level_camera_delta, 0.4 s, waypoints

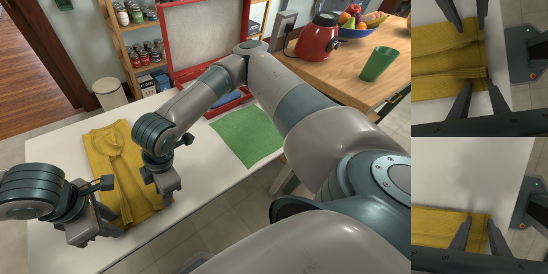R -122 531 223, -10 99 -7, 56 0 -83, 37. L -242 531 143, 11 99 7, 55 0 -83, 37. Base. Camera 549, 0 76 65, 100 0 0

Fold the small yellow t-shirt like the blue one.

R498504502500500500495 L498502502500500500495 B500500500
